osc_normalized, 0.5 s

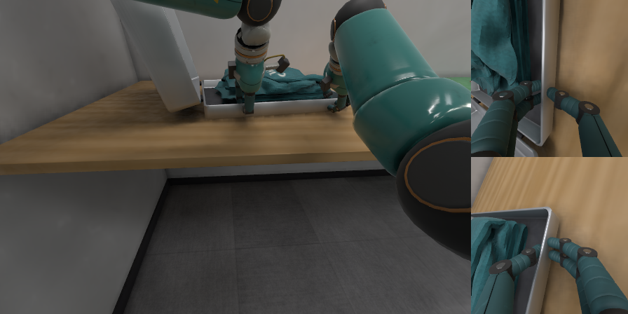R 713 -199 30, 64 -28 -72, -73 -52 -44, 5, tips 0 -17 144, 12 4 145, -12 5 146. L 629 50 31, 53 9 -84, -81 -26 -53, 1, tips 0 4 143, 12 -15 146, -12 -13 146. Base. Head 8 34. Camera 188 13 171, 82 12 -56, 14 -99 0

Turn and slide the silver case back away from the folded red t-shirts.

[0.074, -0.033, 0.000, -0.001, 0.005, 0.053, 1.00, 0.000, 0.000, 0.000, 0.000, 0.000, 0.000, 0.000, 0.000, 0.000, 0.021, -0.057, -0.001, -0.005, -0.006, 0.057, 1.00, 0.000, 0.006, 0.006, 0.000, 0.000, 0.000, 0.000, 0.000, 0.000, 0.000, 0.000, 0.000, 0.000, 0.000]
